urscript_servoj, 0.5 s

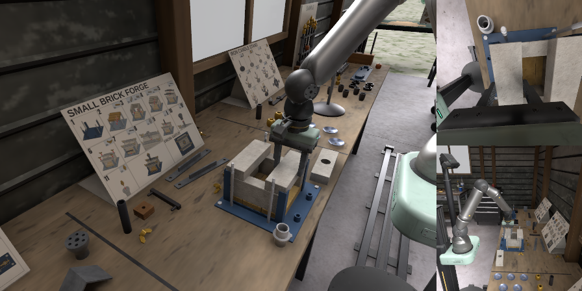R joints -7 24 30 120 -18 40 -40, 403 230 127, 0 0 -100, 100 -2 0, 56. Torso joints 516. Base. Camera 245 837 556, 45 -72 -52, -85 -53 0
servoj([-0.1218, 0.4207, 0.5223, 2.0881, -0.3185, 0.7063, -0.6957])
rq_move(125)
set_torso([0.516])
set_base([0.000, 0.000, 0.0000])

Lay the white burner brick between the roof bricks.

servoj([-0.1099, 0.3992, 0.5349, 2.0821, -0.2995, 0.7317, -0.7115])
rq_move(102)
